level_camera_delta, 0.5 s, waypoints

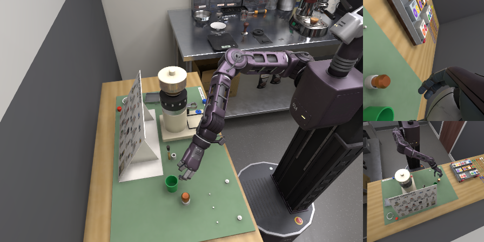R -6 698 415, -52 85 7, -17 -2 -99, 42, tips 13 12 104, 20 66 105, 6 67 105, -8 34 55, -18 32 50. Base. Camera 1665, -2 73 69, 100 2 0

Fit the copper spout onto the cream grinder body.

R509551452503491506499t500500500i500500500r500500500l500500500 B500500500
